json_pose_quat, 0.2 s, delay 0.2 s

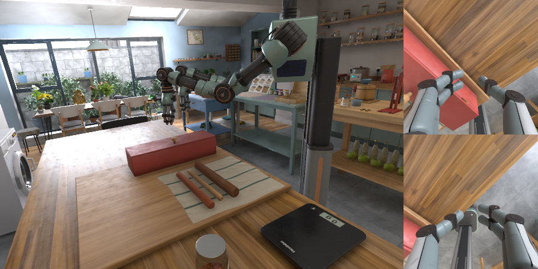R 625 -126 173, 0 0 -100, 0 -100 0, 26, tips 0 -22 145, 12 21 146, -12 21 146. L 625 122 172, 0 0 -100, 0 -100 0, 26, tips 0 22 145, 12 -21 147, -12 -21 147. Base. Camera 170 1186 463, 25 -92 -31, -97 -24 -6
{"right": {"position": [0.625, -0.126, 0.173], "rotation": [0.001, -1.000, 0.001, 0.001], "gripper": 0.026, "thumb": [0.000, -0.022, 0.145], "index": [0.012, 0.021, 0.146], "middle": [-0.012, 0.021, 0.146]}, "left": {"position": [0.625, 0.122, 0.172], "rotation": [0.001, 1.000, -0.002, 0.001], "gripper": 0.026, "thumb": [0.000, 0.022, 0.145], "index": [0.012, -0.021, 0.147], "middle": [-0.012, -0.021, 0.147]}, "base": [0.000, 0.000, 0.000]}

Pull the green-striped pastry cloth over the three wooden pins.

{"right": {"position": [0.625, -0.128, 0.172], "gripper": 0.025}, "left": {"position": [0.625, 0.121, 0.172], "rotation": [0.001, 1.000, -0.002, 0.000], "thumb": [0.000, 0.022, 0.146], "index": [0.012, -0.021, 0.146], "middle": [-0.012, -0.021, 0.146]}, "base": [0.001, 0.003, 0.025]}
